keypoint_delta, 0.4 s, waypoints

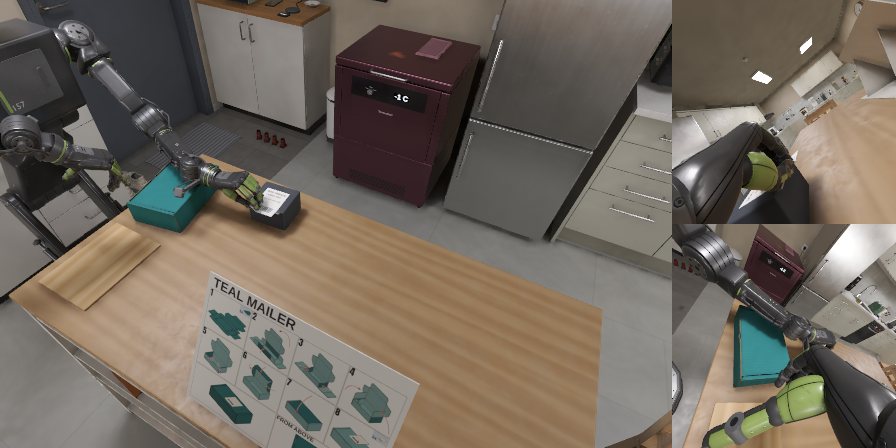R -582 661 780, -1 100 1, 80 1 60, 68, tips 72 -30 100, 22 57 125, 5 50 122, -12 50 118, -27 89 109. L -216 765 816, 67 68 -29, -63 73 26, 0, tips 15 -43 124, 21 -55 125, 4 -54 125, -13 -51 122, -28 -51 110. Base. Camera 1702, 2 71 70, 100 -3 0

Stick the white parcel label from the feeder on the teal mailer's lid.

R499500501497499496505499501t500499499i500500500m500501500r500501500l500500500 L498458500499501501499502500t501485494i499510496m500505498r500503499l500499500 B500500500
